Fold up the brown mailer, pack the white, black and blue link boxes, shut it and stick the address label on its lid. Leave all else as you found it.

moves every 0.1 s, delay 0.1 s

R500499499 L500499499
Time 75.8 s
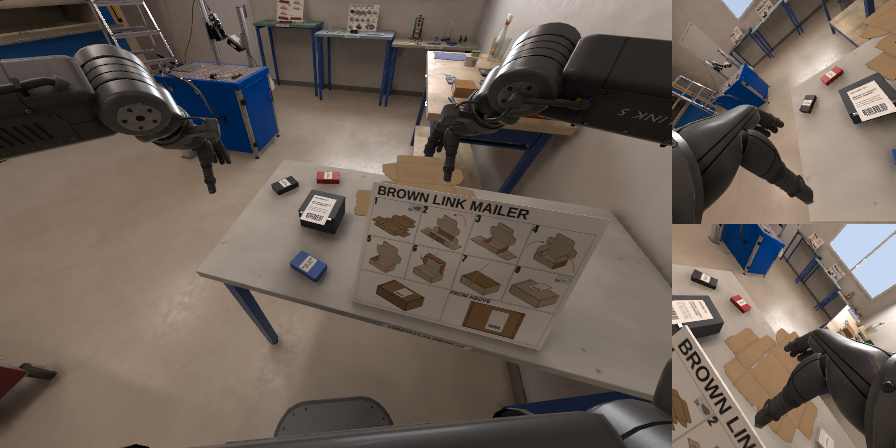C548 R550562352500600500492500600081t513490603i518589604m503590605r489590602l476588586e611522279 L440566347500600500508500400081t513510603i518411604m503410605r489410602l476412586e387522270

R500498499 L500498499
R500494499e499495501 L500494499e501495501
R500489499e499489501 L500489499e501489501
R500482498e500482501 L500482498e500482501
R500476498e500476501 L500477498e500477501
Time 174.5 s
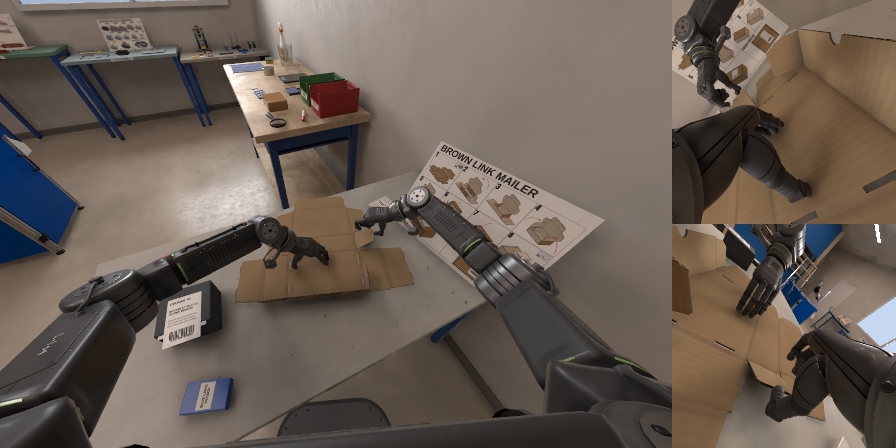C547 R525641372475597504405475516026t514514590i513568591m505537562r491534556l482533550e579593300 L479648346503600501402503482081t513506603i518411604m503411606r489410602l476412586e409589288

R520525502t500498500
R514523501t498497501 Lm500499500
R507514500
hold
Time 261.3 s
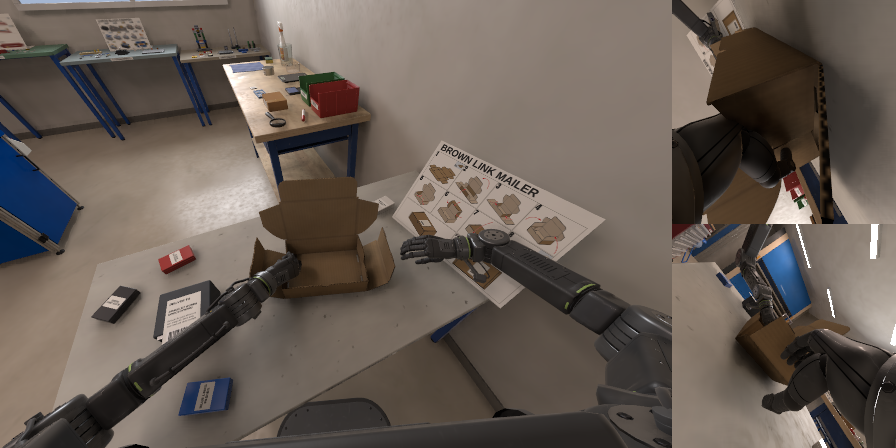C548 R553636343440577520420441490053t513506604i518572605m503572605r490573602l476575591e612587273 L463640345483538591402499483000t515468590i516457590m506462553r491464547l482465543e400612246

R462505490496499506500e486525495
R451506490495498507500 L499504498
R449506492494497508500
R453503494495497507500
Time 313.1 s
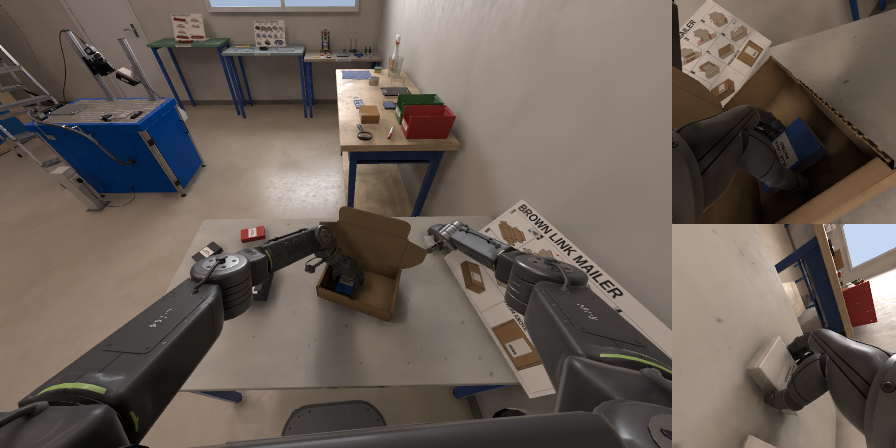C548 R595671385534594507482500598049t513511604i517572605m504572605r490573602l477569592e588589296 L507669341500600500406500534062t513498605i518423605m504424605r489423602l476422591e449591298

hold
R499475495501500500500 L499474499
R498452490503500501500e543473484 L498450499
R498434480507500501500 L494430498e456464516
R496434466510501502500 L486428496500498499500i500499500m500499500r500499500l500499499e454461513
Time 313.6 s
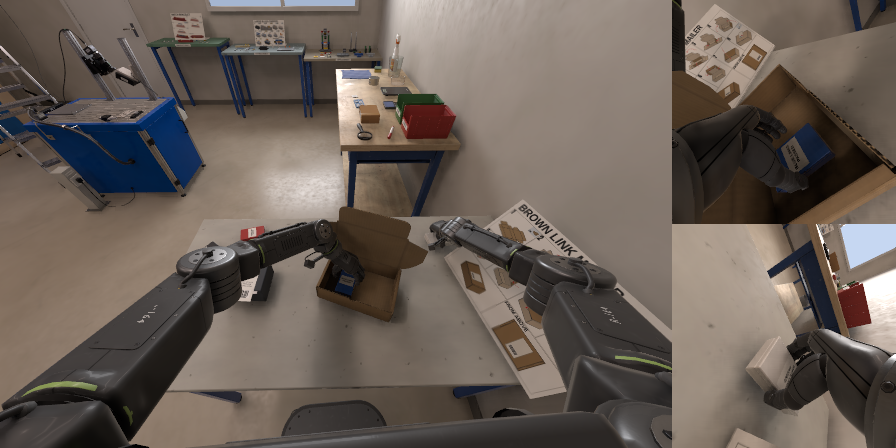C548 R595663384533594508482498598049t513511605i517572605m504572605r489573602l477569592e594586294 L507660341500600500406500534062t513498605i518423605m504424605r489423602l476422591e444588299

R494448449510501502500 L469440495500486497500
R492462437509500502500 L452456494499474495500t500501500m500498500r500498500l500498499
R488474429507499502500 L437472493499464493500i500499500
R485481427506498502500 L429481493499461492500t500502500i500498500r500498500e416483464
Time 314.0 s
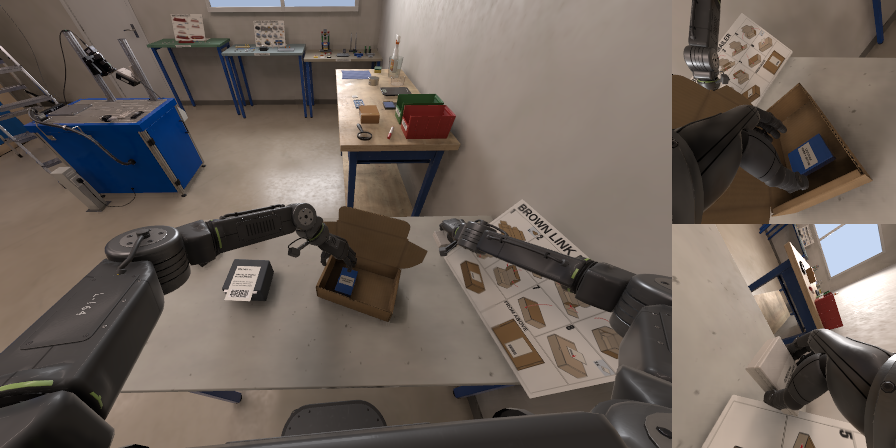C548 R593647368532593518483487598049t513511605i517572605m504572605r489573602l477569592e612576279 L497641341502600501402502518064t513499605i518423605m504422605r489422602l477424591e423577301

R483486425503496502500 L425487493500460492500m500499500e423484457
R482490425501494502500 L425490495500460492500m500499500l500496499e432481454
R480492425499492502500 L429492499499458492500t500501500
R478494426499491502500 L432494504498457492500t500501500i500499500m500498500r500499500
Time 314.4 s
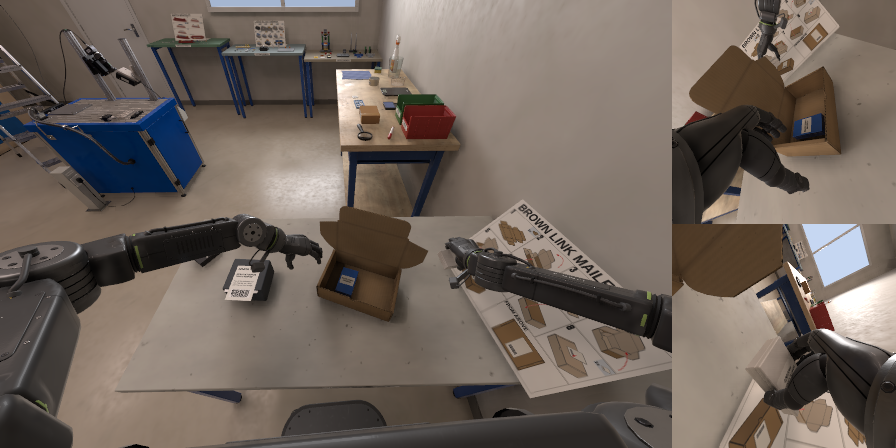C548 R588642345529593524479482596049t513511605i517572605m504572605r489573602l477569592e623569263 L474637340510599505405511472067t513500605i518421605m504421605r489421602l477421590e398571288

R471494430499488502500 L436497509498456492500
R462494436499484501500 L438498514497455493500t500501500i500498500r500498500l500499499
R450495447498477499500 L441499517497455493500i500499500
R440496459498470498500 L441499519497454493500t500501500i500499500m500499500l500498499
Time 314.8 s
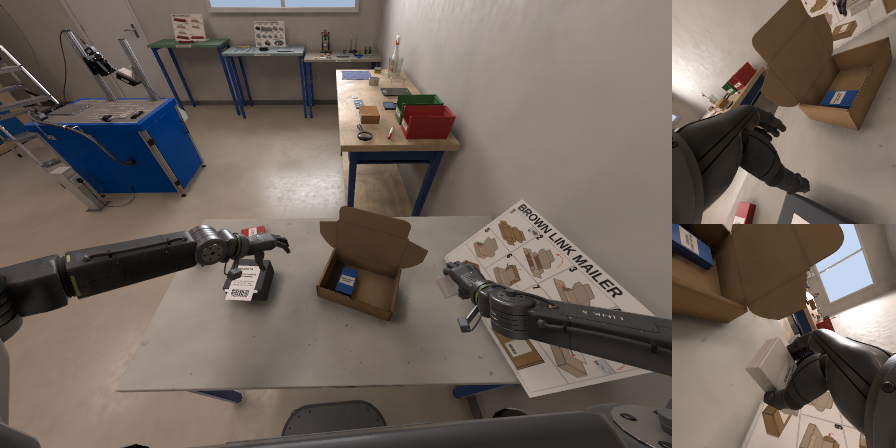C548 R578640323525593527465482592049t513511605i517572605m504572605r489573602l477569592e627561254 L452636343515598508431517429070t513502605i518419605m504420605r489419602l477419589e384566275

R434497476497466497500 L440499520498453493500t500501500
R431498491497465496500 L439500521498453493500t500502500i500499500m500498500r500499500
R431499509497466496500e486531534 L438500522498453494500t500501500
R432500523497468496500 L439500522498453494500t500501500i500499500r500498500l499499500
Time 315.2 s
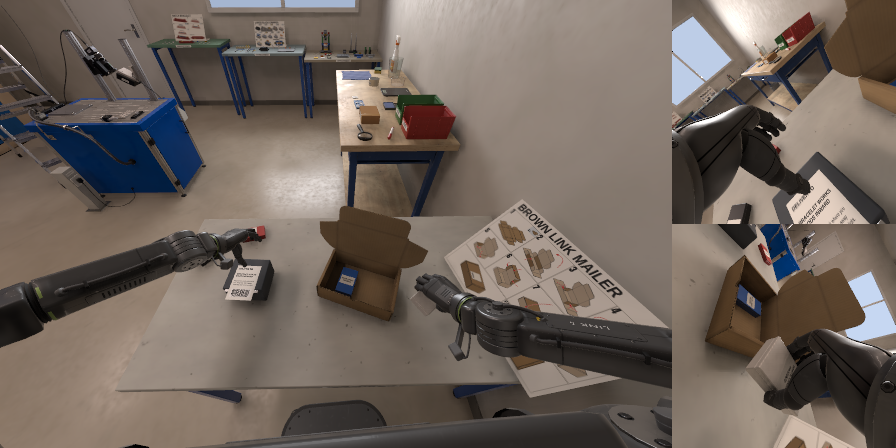C548 R557640316518593532434487574049t513511605i517572605m504572605r489573602l477569592e626564256 L433636350518597514478518404073t513503605i518418605m504418605r489418602l477417588e380571265

R435500533497470496500 L439501522498453494500
R438502537497472495500 L440504522498453494500t500501500i500499500m500499500
R447509539497475494500 L439511523497456494500t500501500e508511509
R458516538497480494500 L439518524497460493500t500502500i500498500m500498500r500498500l500499500e512512515
